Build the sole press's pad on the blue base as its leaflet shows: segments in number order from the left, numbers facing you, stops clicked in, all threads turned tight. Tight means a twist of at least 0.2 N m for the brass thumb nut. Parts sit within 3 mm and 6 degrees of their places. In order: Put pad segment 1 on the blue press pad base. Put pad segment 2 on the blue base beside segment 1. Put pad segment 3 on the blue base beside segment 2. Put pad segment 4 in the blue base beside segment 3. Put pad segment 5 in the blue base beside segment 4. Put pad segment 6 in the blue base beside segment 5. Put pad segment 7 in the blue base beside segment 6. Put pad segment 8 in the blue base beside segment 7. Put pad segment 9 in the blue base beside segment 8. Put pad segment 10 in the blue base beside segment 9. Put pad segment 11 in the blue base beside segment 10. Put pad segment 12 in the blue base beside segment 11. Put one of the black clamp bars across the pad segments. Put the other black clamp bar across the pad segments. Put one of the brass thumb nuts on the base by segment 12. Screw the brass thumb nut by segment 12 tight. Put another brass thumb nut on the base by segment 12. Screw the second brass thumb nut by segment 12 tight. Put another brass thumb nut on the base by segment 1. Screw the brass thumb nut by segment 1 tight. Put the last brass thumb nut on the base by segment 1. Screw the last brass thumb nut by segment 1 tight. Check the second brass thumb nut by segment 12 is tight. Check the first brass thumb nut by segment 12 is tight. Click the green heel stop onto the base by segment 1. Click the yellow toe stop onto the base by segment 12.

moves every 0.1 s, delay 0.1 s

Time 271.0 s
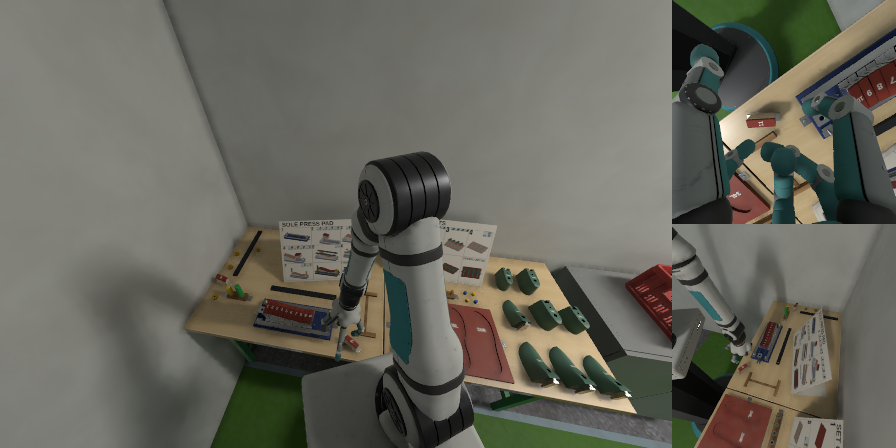C543 R511705336487599490519513597081t500392638i545485647m491487617r513482590l455486646e528545317

R522508507493521498500
R516515499494519498500
R511523488494517498500
R508525485495514499500
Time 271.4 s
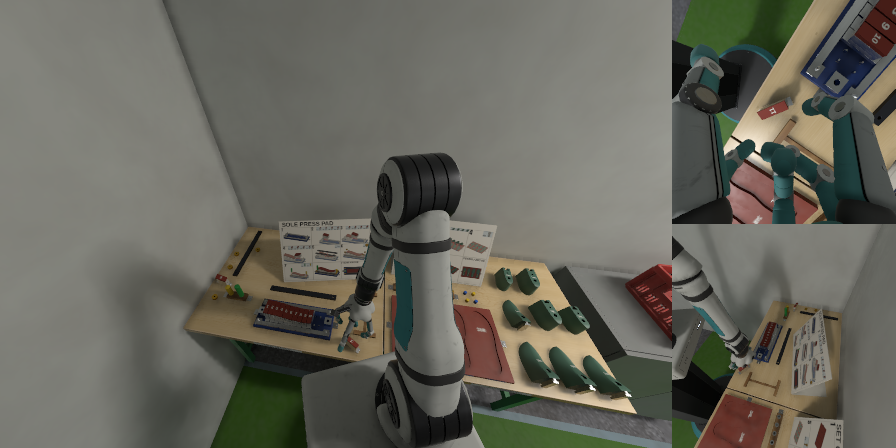C543 R520709338484597484551522583081t500392638i545485647m491487617r513482590l455486646e534549324

R505520490497510499500
R502513496499506499500
R501506499
hold
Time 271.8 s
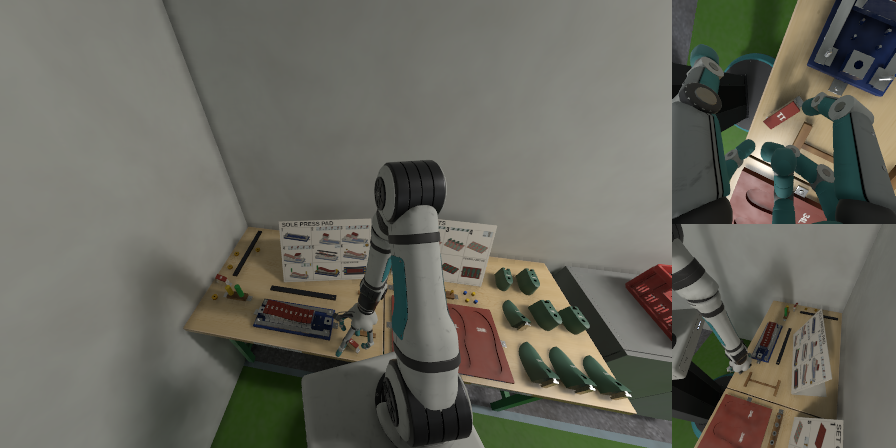C543 R522718334483597481564525573081t500392638i545485647m491487617r513482590l455486646e535556333

R501499499500500500500
hold
hold
hold
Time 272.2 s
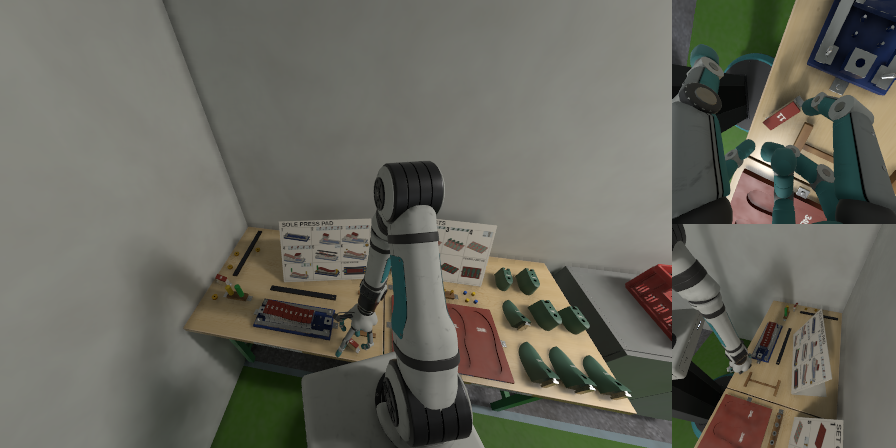C543 R523718334483597481564525572081t500392638i545485647m491487617r513482590l455486646e535557334

hold
hold
R500499499
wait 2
R498511497
R495522495500499500500
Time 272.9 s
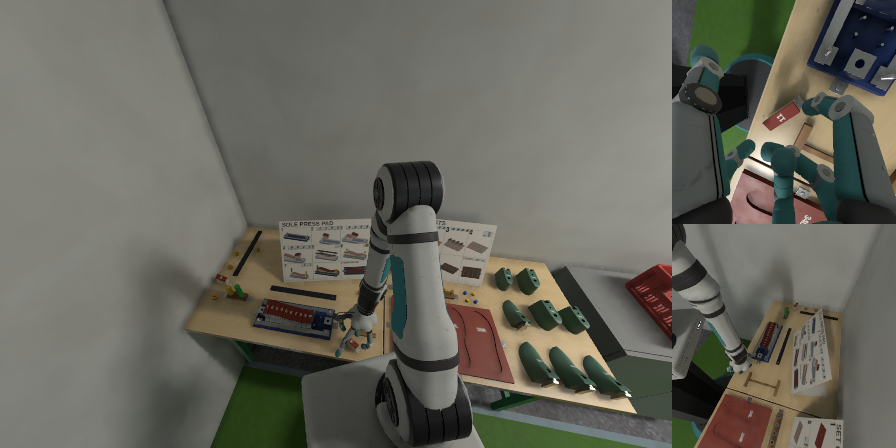C543 R522718334483597481564525572081t500392638i545485647m491487617r513482590l455486646e535557334

R497524496
R499518499
R501509499
hold
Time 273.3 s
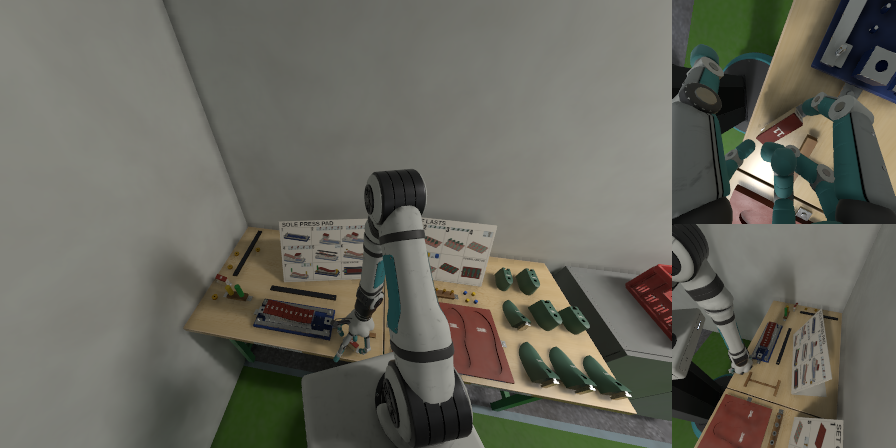C543 R521728333484597480564526573081t500392638i545485647m491487617r513482590l456486646e532565341

hold
hold
Ri490503500l509503500
Rl509503501
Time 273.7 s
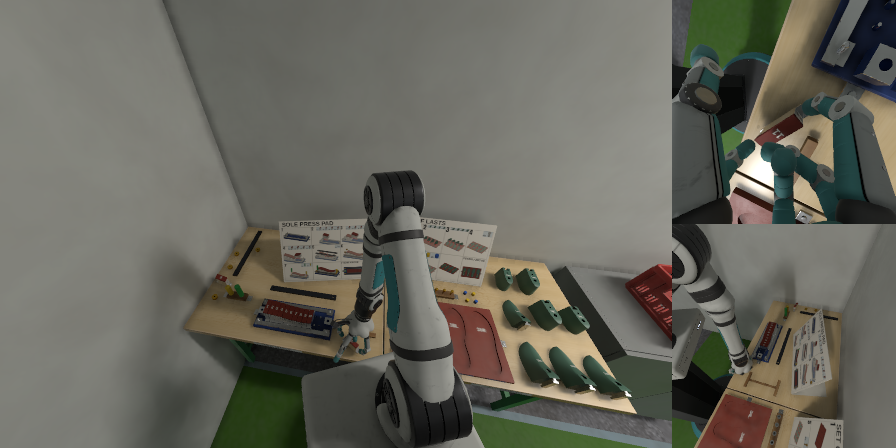C543 R521728333484597481564525573081t500392638i545486647m491487617r513482590l456486646e532566342

Ri491503500l509503500
Ri492503500l508503500
Ri495502500
Ri494502499l505502499
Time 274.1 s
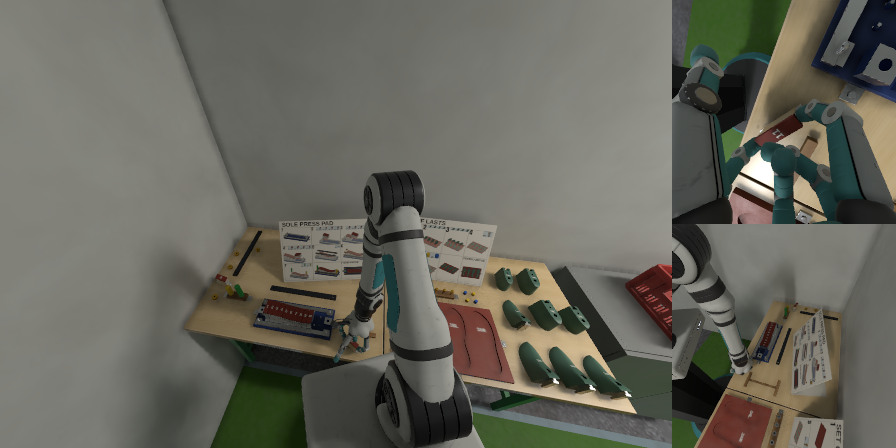C543 R521728333484597481564525573081t500392638i535489647m491487617r513482590l465489647e532566342

Ri491503498l508502498
Ri488503497l511503497
Ri487503496l513503497
Ri486502496l513502497
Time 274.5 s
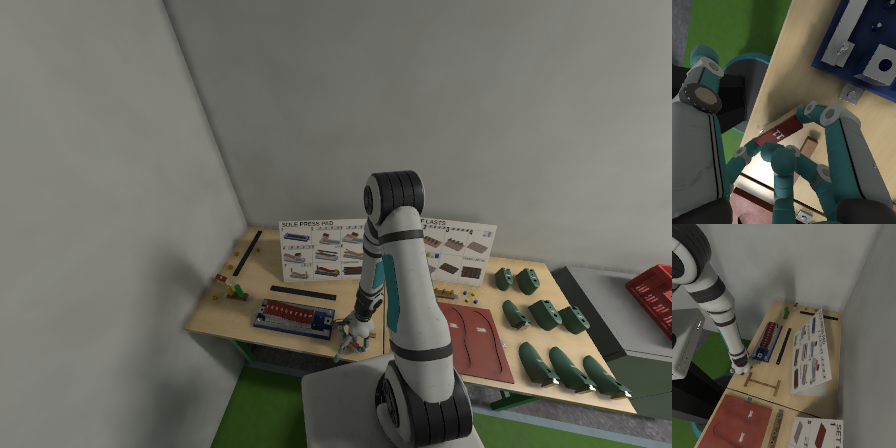C543 R521728333484597481564525573081t500392638i533490647m491487617r513482590l466490647e532566342

Ri485501495l515501496
Ri484501494l516501494
R501499500500499500500
R500489499501496500500
R497479499502491500500
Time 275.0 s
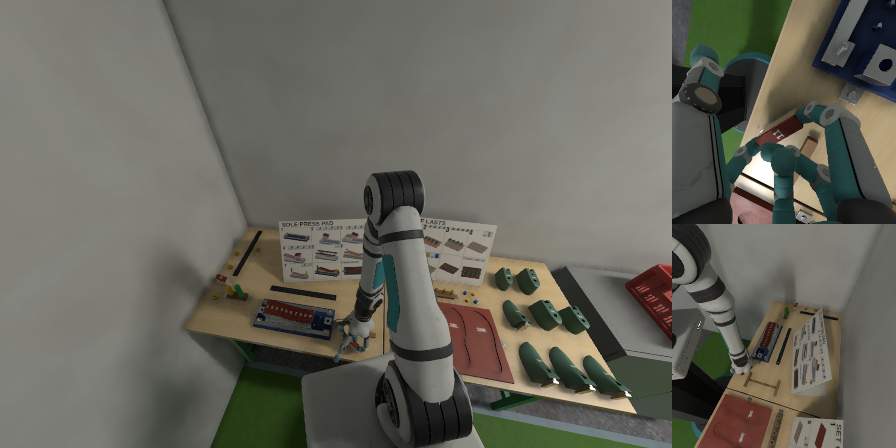C543 R521728333484597480563526573081t500392638i533490647m491487617r513482590l467490648e532566342

R488473496504480500500
R479472495506469500500
R472479498507463499500
R469488503506461499500
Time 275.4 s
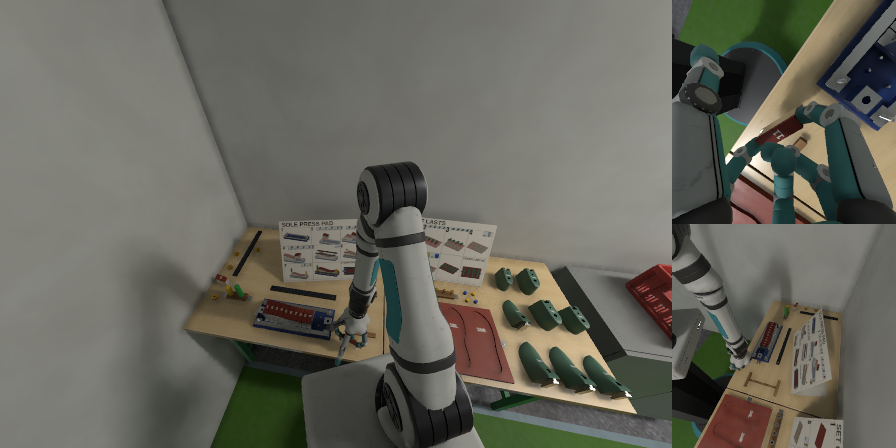C543 R516718332489598482539520590081t500392638i533490647m491487617r513482590l467490648e526555331

R470493509504460499500
R473494514503459498500
R475494516502459497500
R476495517501459497500
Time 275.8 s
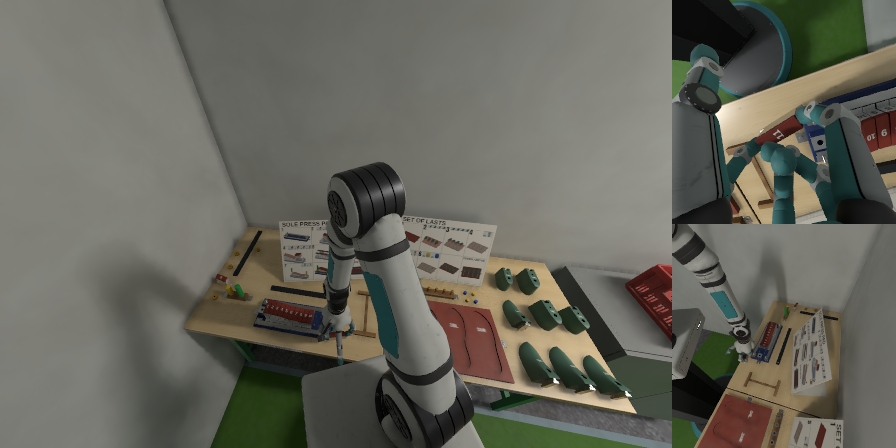C543 R503714336502599487480513597081t500392638i533490647m491487617r513482590l467490648e514553323

R476496518499460497500
R476497519498460496500
R475499521498460496500
R474502521497462496500
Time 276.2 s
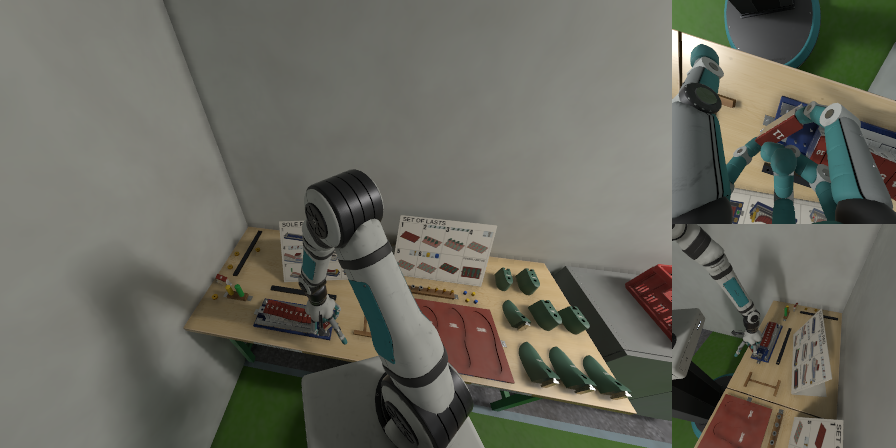C543 R492712344514599491427517567081t500392638i533490647m491487617r513482590l467490648e506556321

R477508519496468496500
R481514515496475496500
R490517508498484498500
R497515502500493499500
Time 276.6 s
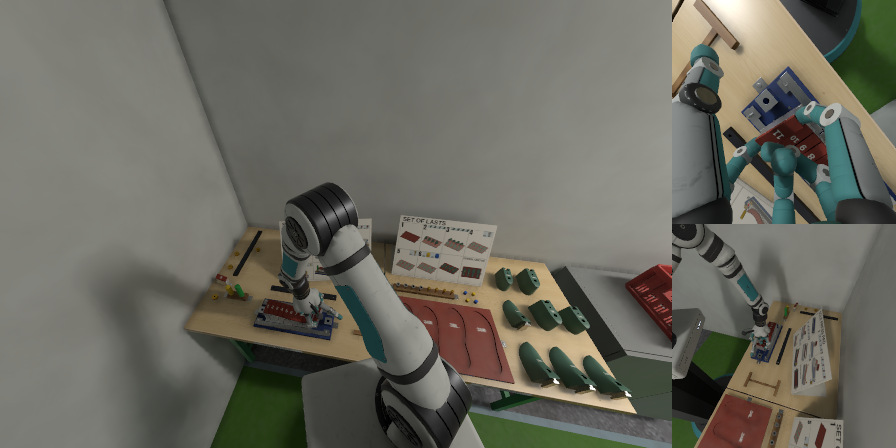C543 R482716353524597495406525523081t500392638i533490647m491487617r513482590l467490648e497564323

R501507500
R501501499
R501499499500500501500
hold
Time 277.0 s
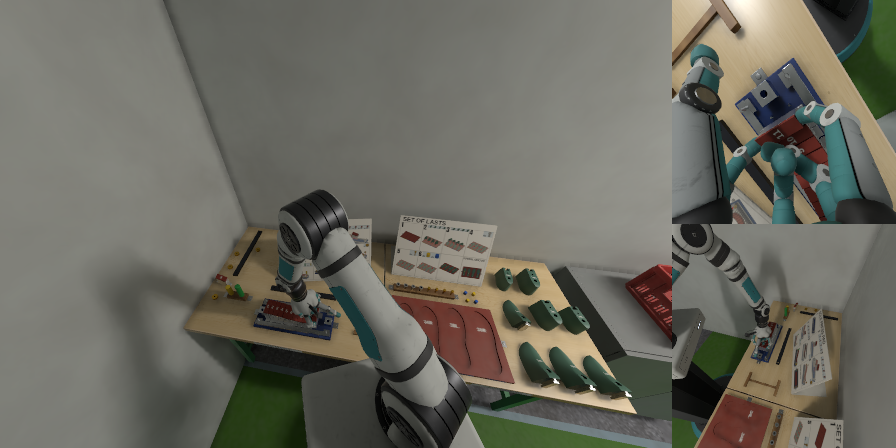C543 R481721354525597496405526516081t500392638i533490647m491487617r513482590l467490648e495567325

hold
hold
R500501499501500500500
R499503498502499501500
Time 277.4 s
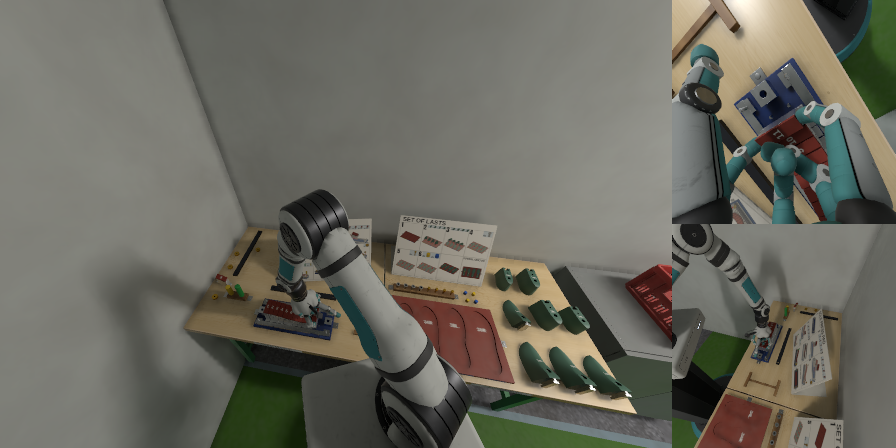C543 R481721354525597496405525516081t500392638i533490647m491487617r513482590l467490648e495567325

R500503498502499501500
R501503499
R501503500
R500504500
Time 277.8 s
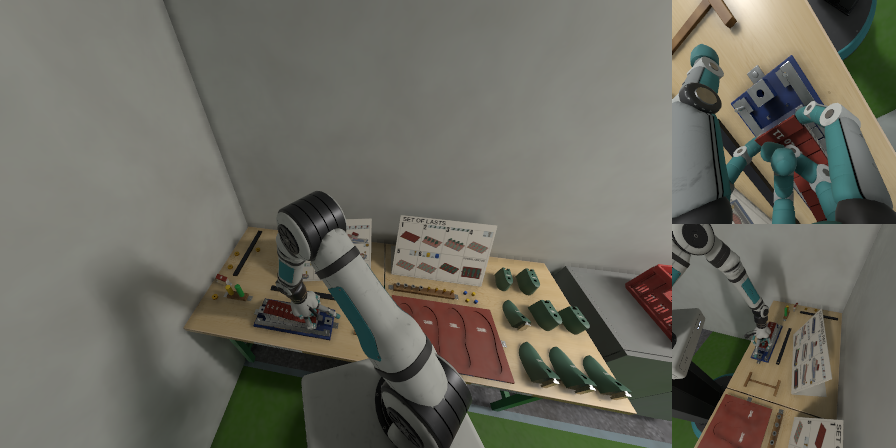C543 R480723354524597498404524516081t500392638i533490647m491487617r513482590l467490648e494568325

R500504499
R501504499
hold
hold
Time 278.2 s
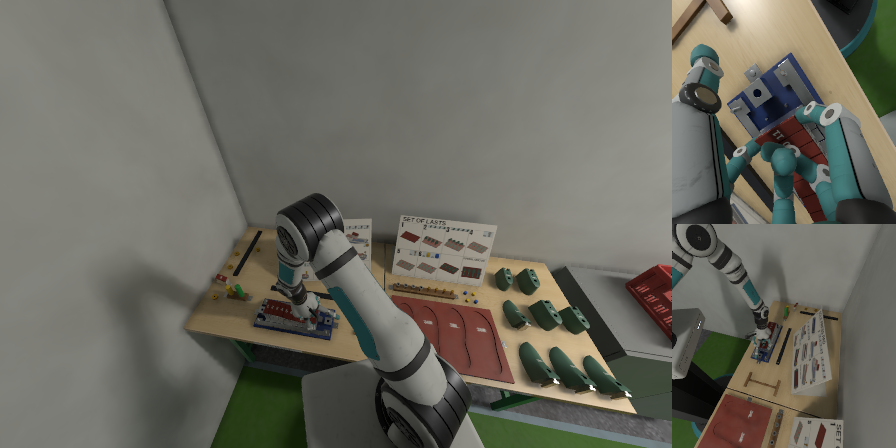C543 R480725354524597498404524516081t500392638i533490647m491487617r513482590l466490647e493570326

hold
Ri509497500l490497500
R501500499i508497499l491497500
hold
R501500500i510497500l490497500
Ri507498500l495498499
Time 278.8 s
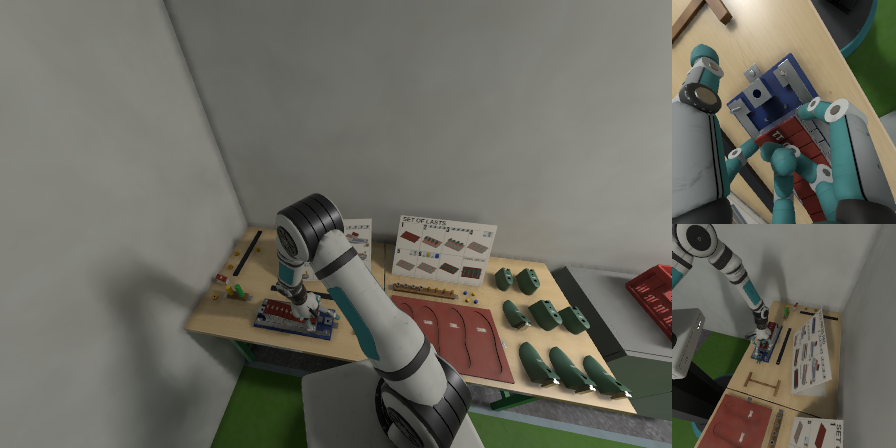C543 R480725353524597498404524516081t500392638i539488646m491487617r513482590l459487647e493570326

Ri504498500l498499499
R501499499
hold
Ri499500500
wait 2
R501485499
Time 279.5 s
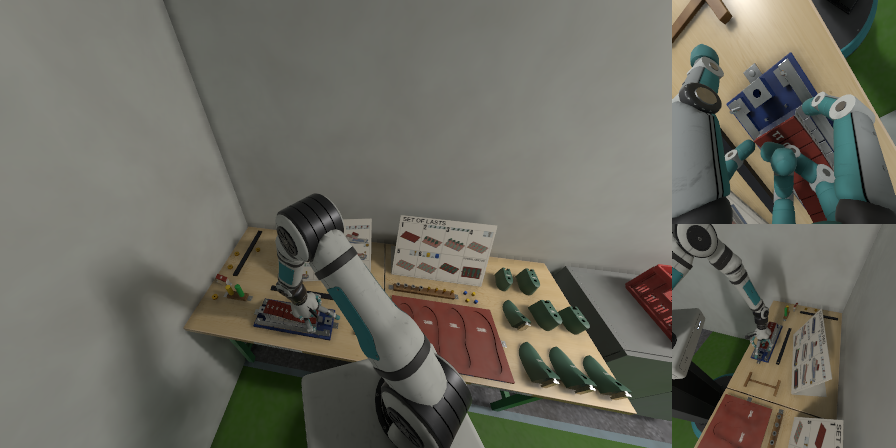C543 R480725354524597498404524516081t500392638i545485646m491487617r513482590l455486647e493570326

R501469499
R501453499
R501443500
R501441500
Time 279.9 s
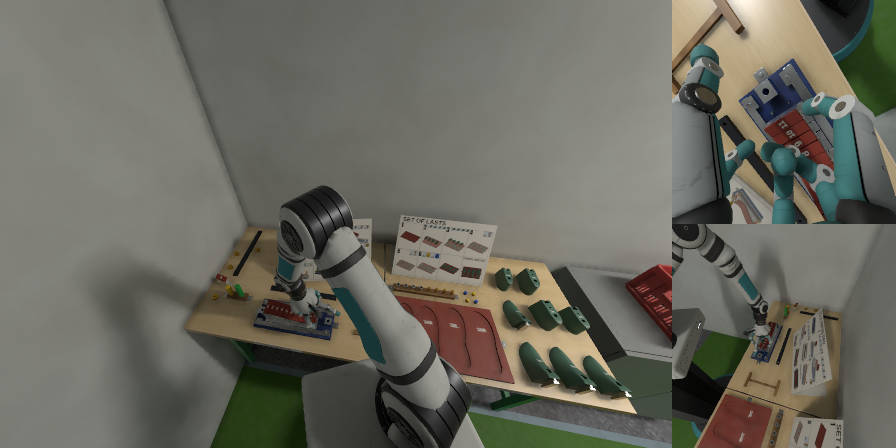C543 R480713353524597498404524516081t500392638i545486646m491487617r513482590l455486647e498561321

R502447499
R501460499
R501474500
R501487500
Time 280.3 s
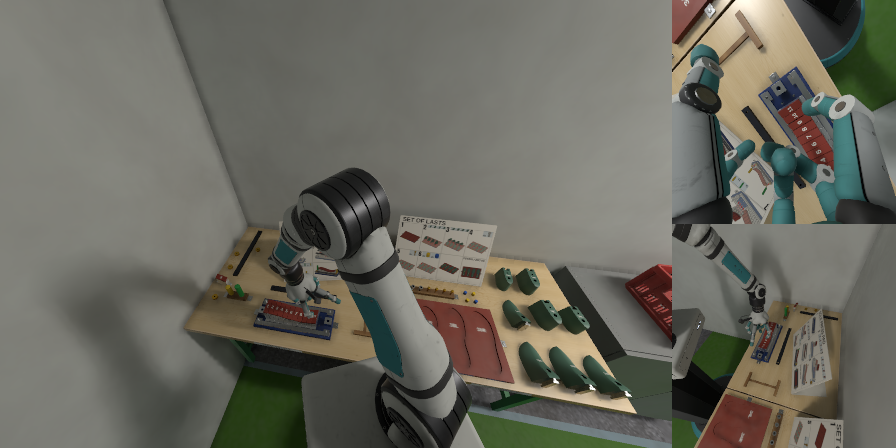C543 R480691354524597499404524516081t500392638i545486646m491487617r513482590l455486647e507548310

R501495500
hold
hold
B500501500
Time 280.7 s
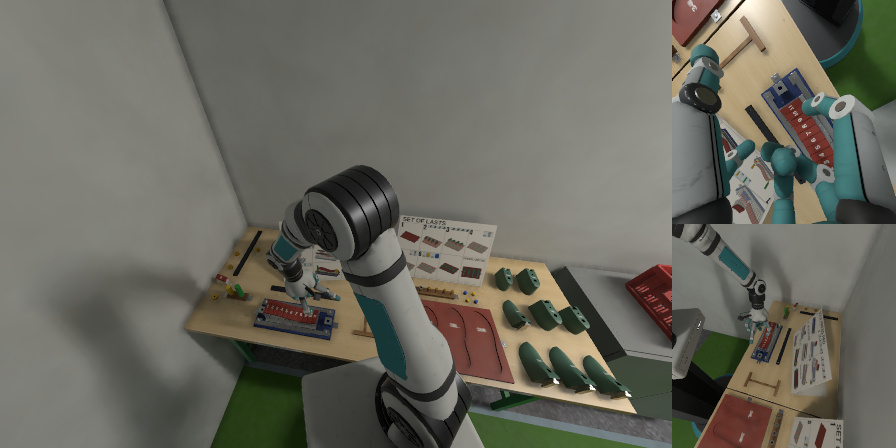C543 R480688354524597498404524516081t500392638i545486646m491487617r513482590l455486647e509547309

B504509500
B509522500
B514534500
B515537500
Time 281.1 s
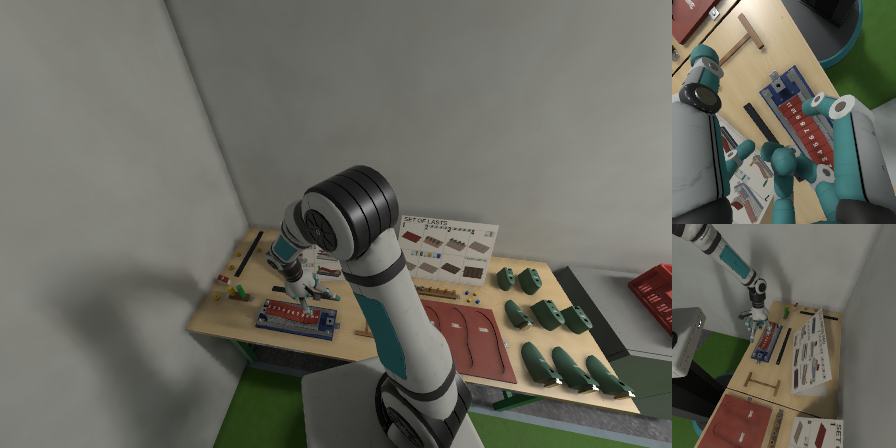C543 R479687354524597498404524516081t500392638i545486646m491487617r513482590l455486647e506547309

B513530501
B507516501
hold
hold
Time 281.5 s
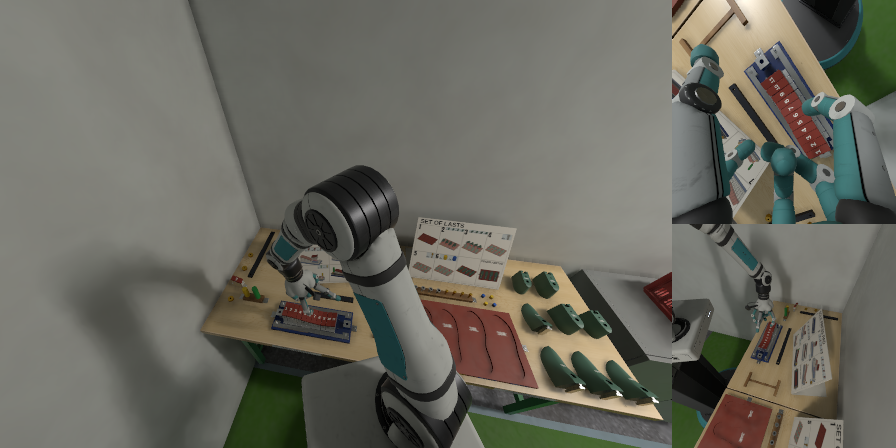C543 R482688353525597498404525516081t500392638i545486646m491487617r513482590l455486647e512546308

hold
hold
hold
hold
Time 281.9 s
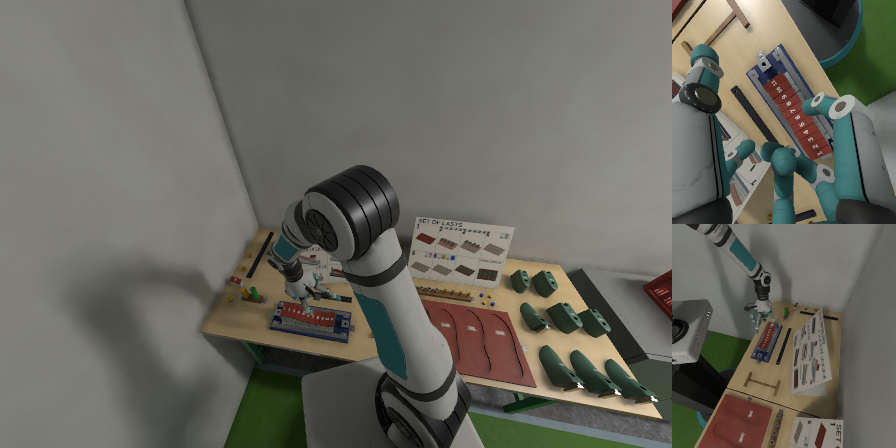C543 R480688354524597498404524516081t500392638i545486646m491487617r513482590l455486647e508547309

hold
R502499499
R501502499
R501507499e499509500
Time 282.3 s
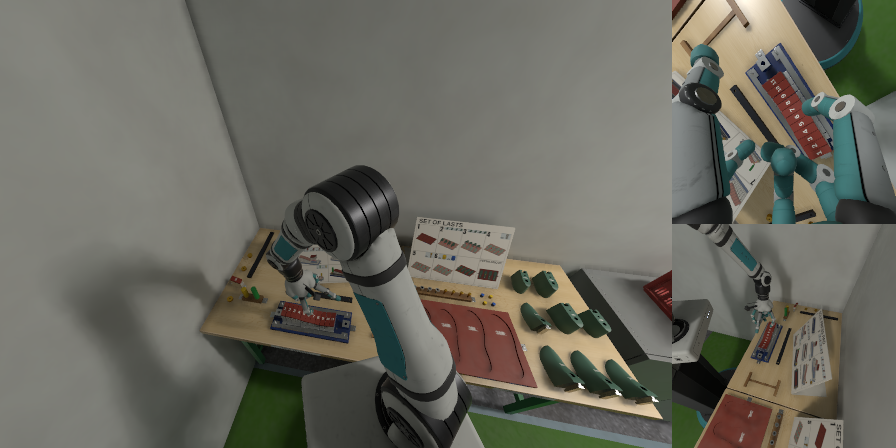C543 R480688354524597498404524516081t500392638i545486646m491487617r513482590l455486647e509547309

R501514500e500517499
R501520499e500522500
R501525499e497524502
R501525499e497523503
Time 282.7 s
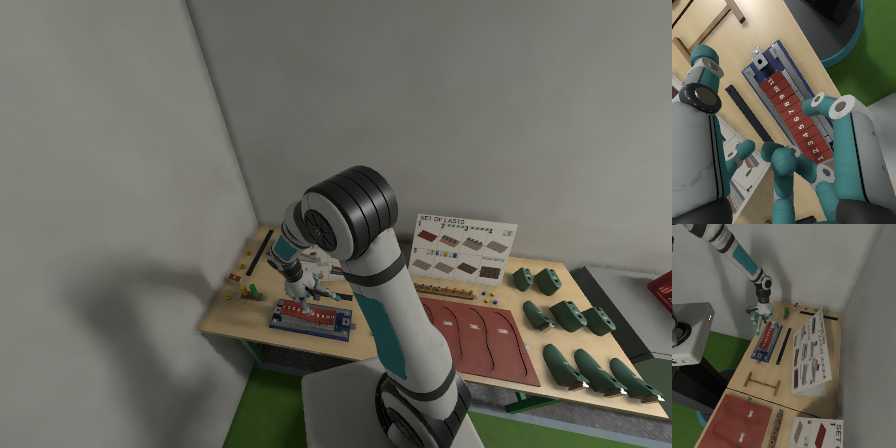C543 R480688354524597498404524516081t500392638i545486646m491487617r513482590l455486647e508547309

R501521500e499521501
R501518499e500520499
R502519499e500520500
R502518499e500520500
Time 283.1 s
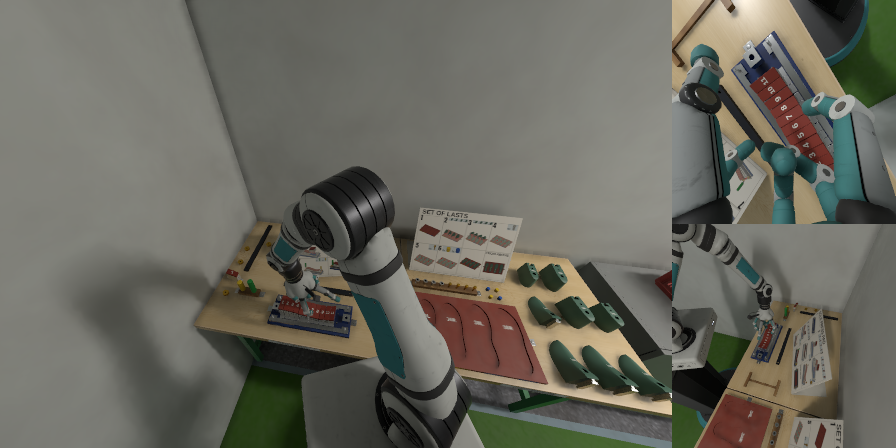C543 R480689354524597498404524516081t500392638i545486646m491487617r513482590l455486647e508548310

R501518500e500520500
R501519499e499521500
R501519499e500520500
R501515499e502518498
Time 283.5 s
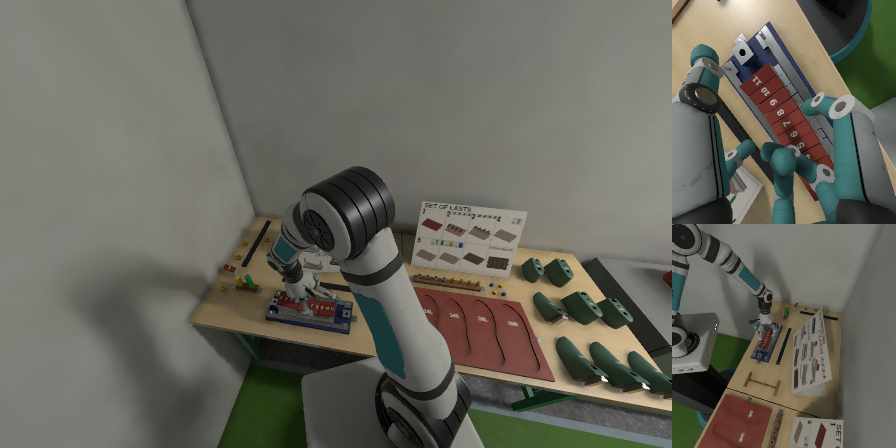C543 R480689354524597498404524516081t500392638i545486646m491487617r513482590l455486647e508548310

R501507500e503512497
hold
hold
R501500499
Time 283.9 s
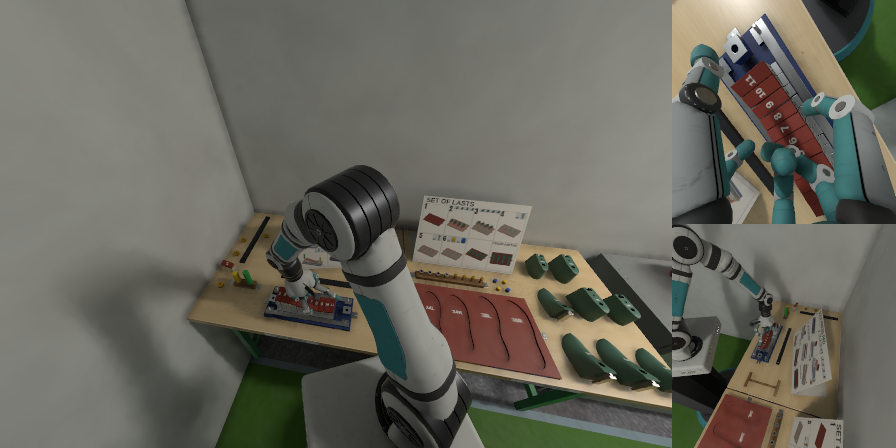C543 R480687354524597498404524516081t500392638i545486646m491487617r513482590l455486647e509547309

hold
hold
R501488500
R498477501500498501500
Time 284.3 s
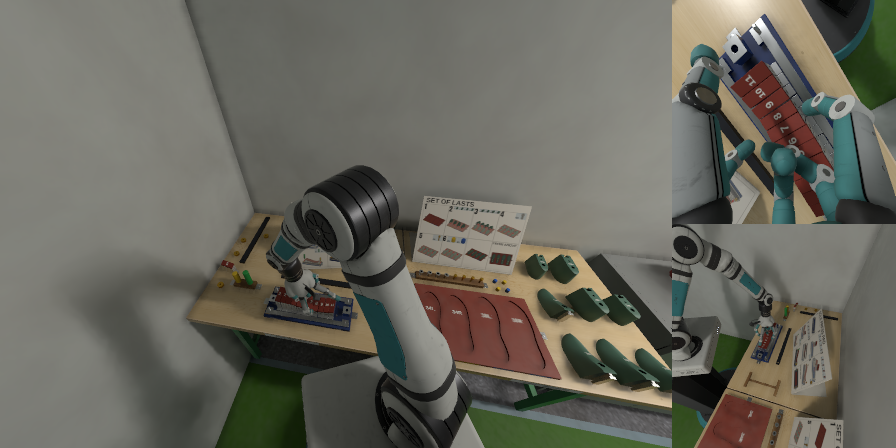C543 R480688354524597498404524516081t500392638i545486646m491487617r513482590l455486647e509547309

R488472505499495502500
R476474510498491503500
R463481517498487504500
R454489522498483505500
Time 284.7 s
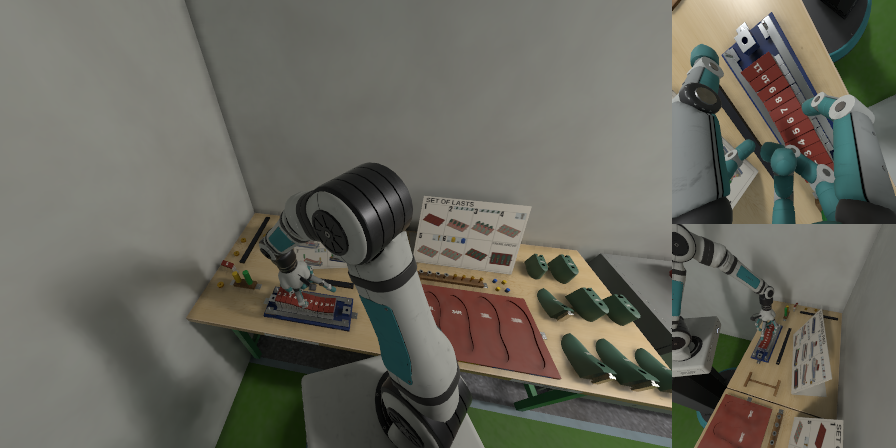C543 R474677356522598499403522508081t500392638i545486646m491487617r513482590l455486647e511544305

R450494524498480507500
R450497523498479508500
R451499523499478508500
R451499523500476508500
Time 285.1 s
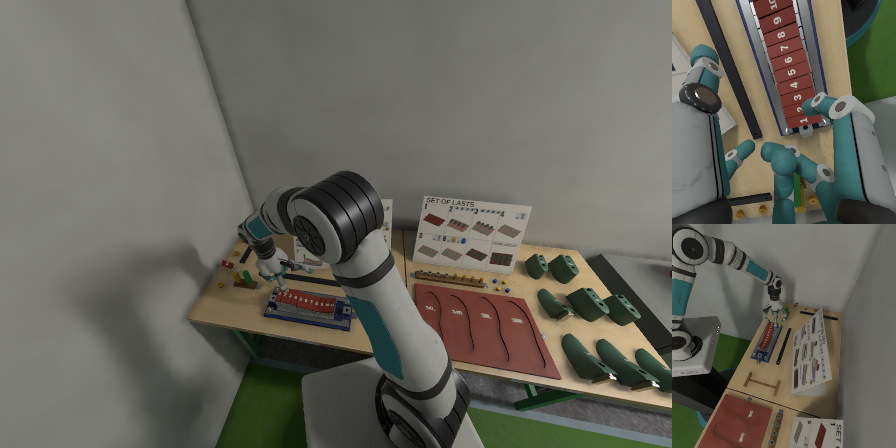C543 R452674366513599500403513479081t500392638i545486646m491487617r513482590l455486647e504550310

R451499523501475508500
R452499523501475508500
R452499523502476508500
R452499523503476508500
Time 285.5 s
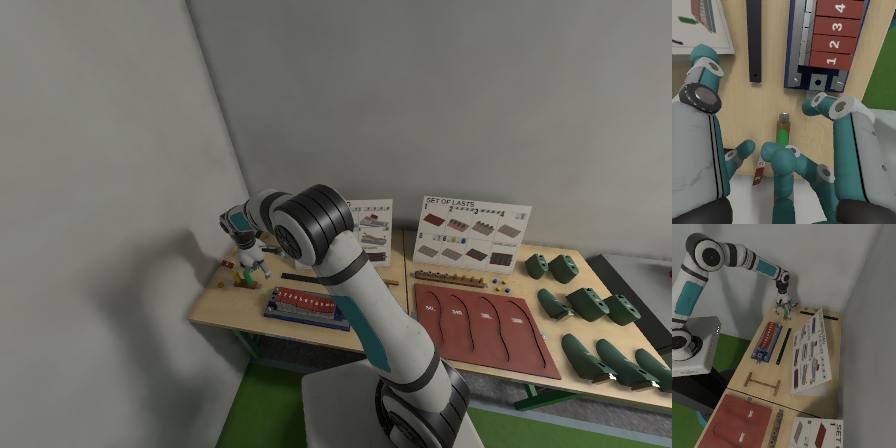C543 R430674377502600503417503445081t500392638i545486646m491487617r513482590l455486647e495560316

R451500523504476508500
R451502523504478508500
R454506522504481506500
R457509521504483505500
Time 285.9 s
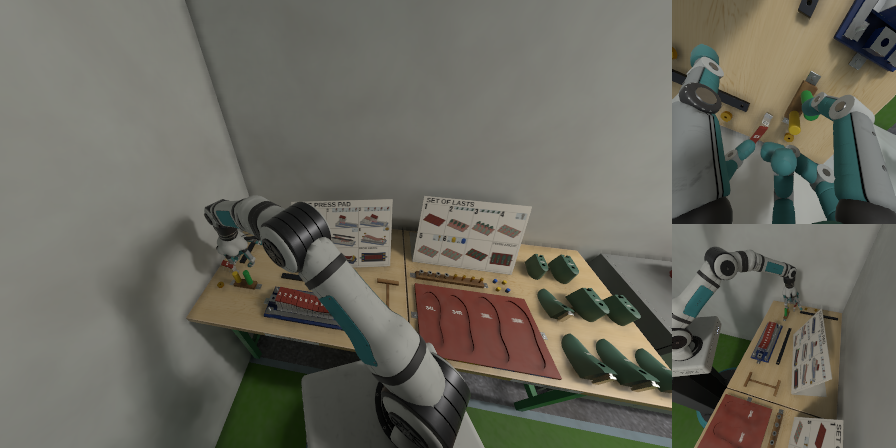C543 R407674387490599505441498419081t500392638i545486646m491487617r513482590l455486647e486574322

R464516517503486505500
R473522513503489505500
R484522508503492503500
R494518503502496502500
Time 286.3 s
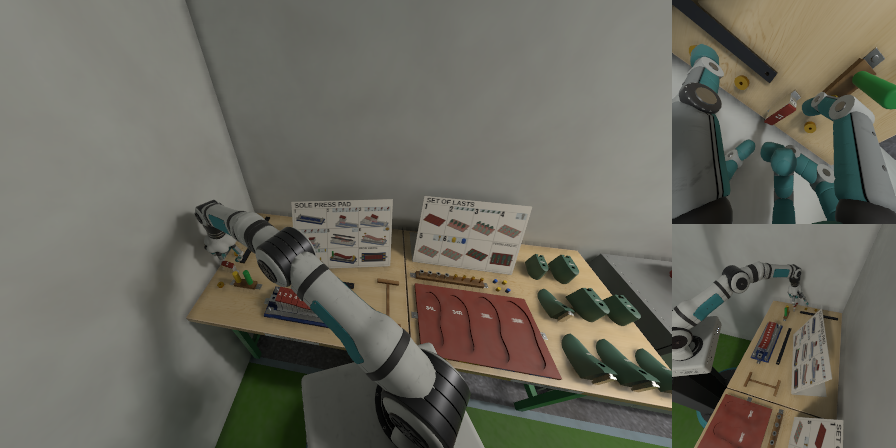C543 R391681395483598506461499408081t500392638i545486646m491487617r513482590l455486647e478595327

R499510501501498502500
hold
R502499500
hold
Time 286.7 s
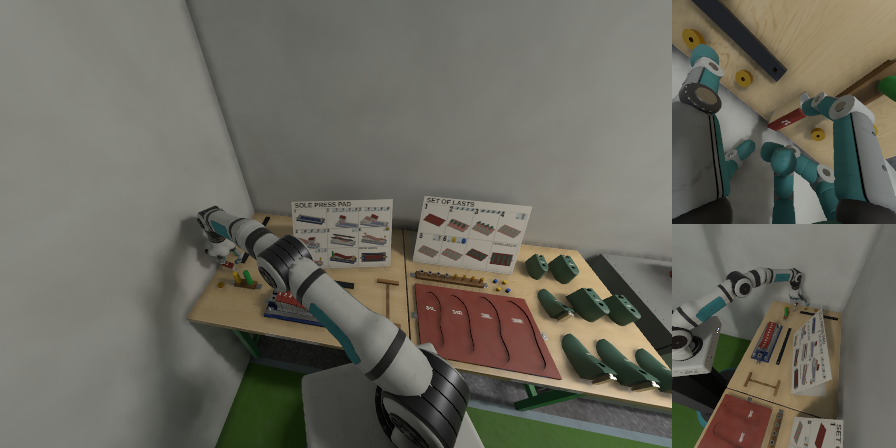C543 R389687396481598507465500406081t500392638i545486646m491487617r513482590l455486647e477600328

hold
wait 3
R502498499
hold
hold
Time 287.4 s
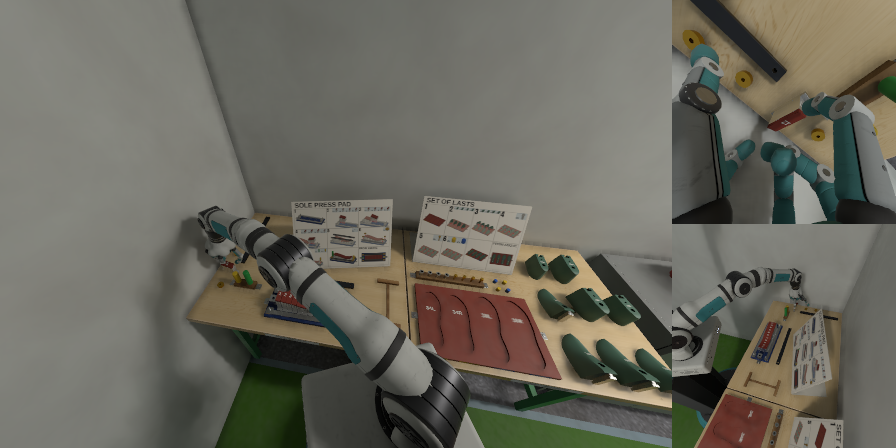C543 R389687396480598507465500406081t500392638i545486646m491487617r513482590l455486647e477600328

R499510494
R497521490
R498523492
R500517497
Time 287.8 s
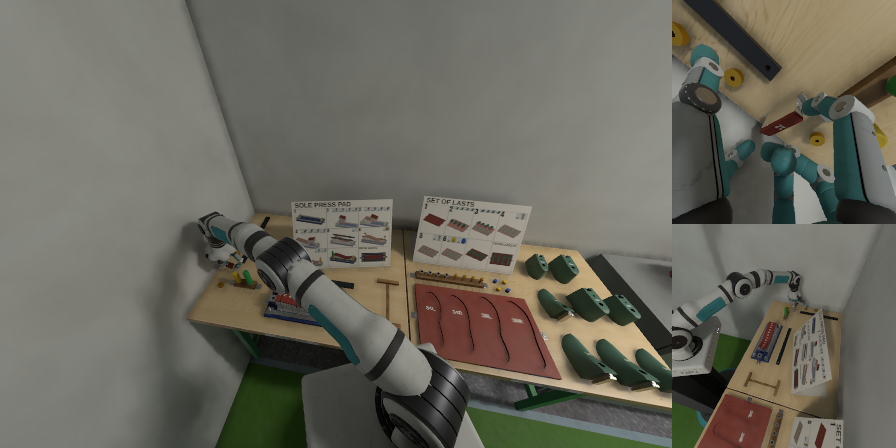C543 R388693394481598507465500406081t500392638i545486646m491487617r513482590l455486647e476601328

R501508499
hold
hold
Ri491503501l510503500
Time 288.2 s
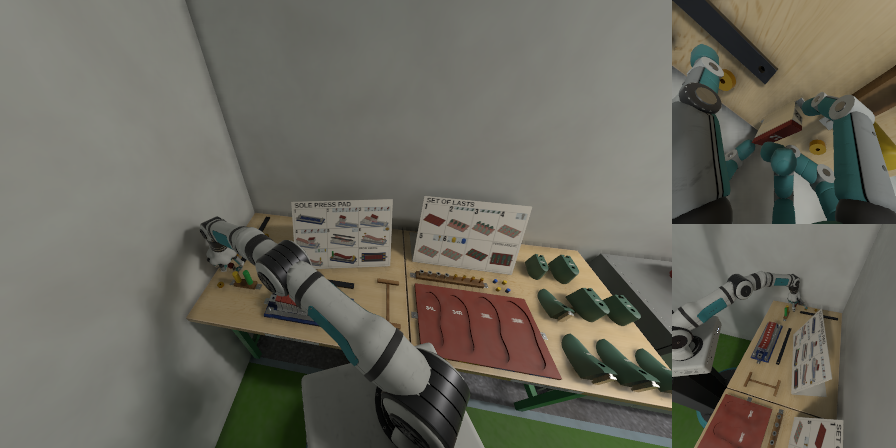C543 R388696394480598507465500406081t500392638i545486646m491487617r513482590l455486647e476604328

R502499499l509503501
Ri491503500l509503500
Ri492503500l508502500
hold
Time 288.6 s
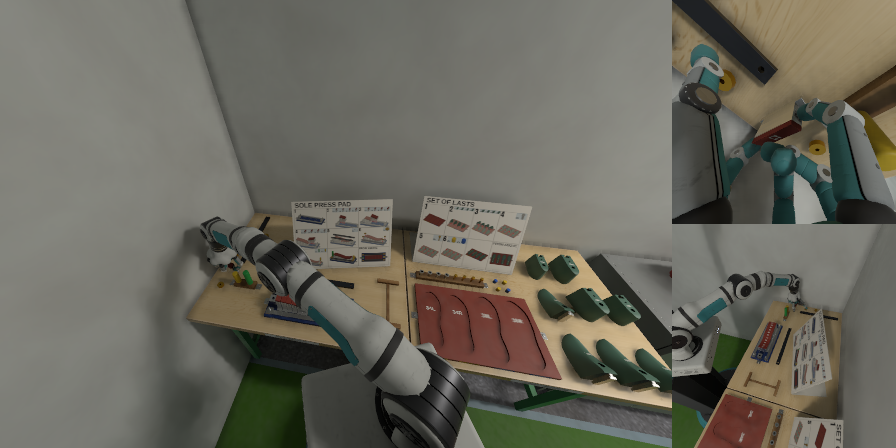C543 R388697394480598507465500406081t500392638i536488647m491487617r513482590l464489647e476604328

Ri493502499l508502499
Ri490503498l512503498
Ri487503496l513503496
Ri485503495l515502495
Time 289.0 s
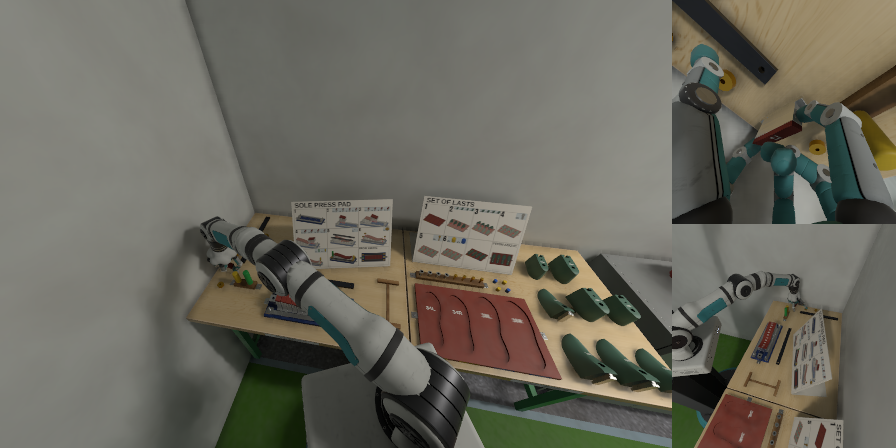C543 R388696394480598507465500406081t500392638i535490648m491487617r513482590l466490648e476604328

Ri484502495l516501495
Ri484501494l517500494
hold
R502497499
R507489498500501500500
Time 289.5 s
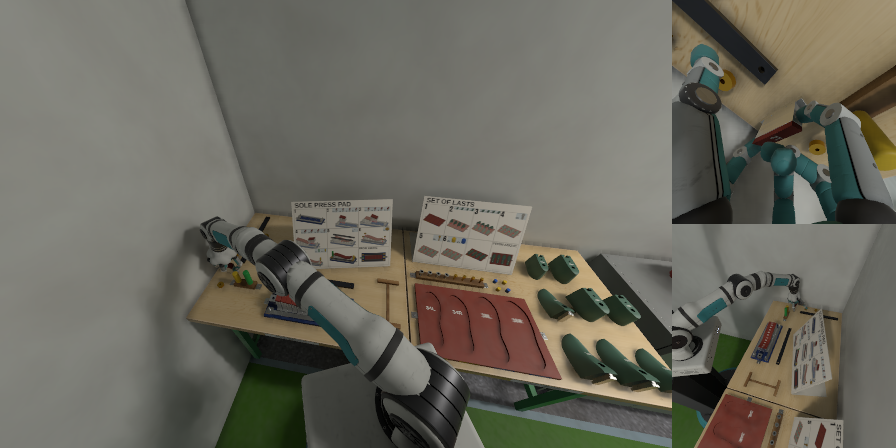C543 R388697394481598507465500406081t500392638i534490648m491487617r513482590l466490648e476604328

R514480497500503500500
R525475496500507500500
R535475494500510499500
R544476492499511499500
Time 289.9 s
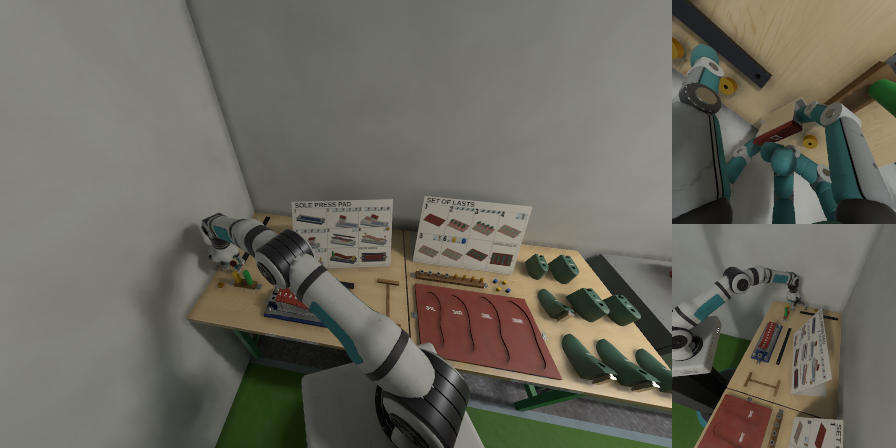C543 R394690393481598508460500408081t500392638i534490648m491487617r513482590l466489648e479592326

R552477491499513499500
R557478490499515498500
R559480489499516498500
R559483488499516498500
